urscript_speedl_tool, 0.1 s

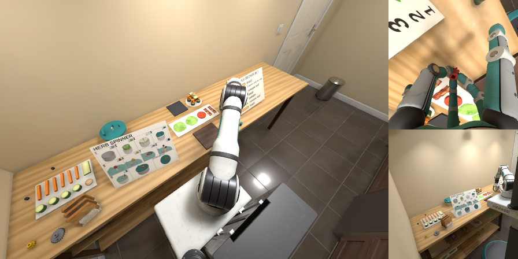R 255 805 812, 0 100 0, -89 0 -45, 15, tips 0 -14 147, 98 -32 141, 9 13 147, -10 13 147, -98 -32 141. Base. Camera 1740, 0 79 61, 100 0 0

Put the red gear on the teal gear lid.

speedl(in_tool([0.000, 0.000, 0.000, 0.00, 0.00, 0.00]), a=5)
rq_move(254)
set_thumb([0.000, 0.000, 0.000])
set_index([0.000, 0.000, 0.000])
set_middle([0.000, 0.000, 0.000])
set_ring([0.000, 0.000, 0.000])
set_little([0.010, 0.007, 0.007])
set_base([0.000, 0.000, 0.00])
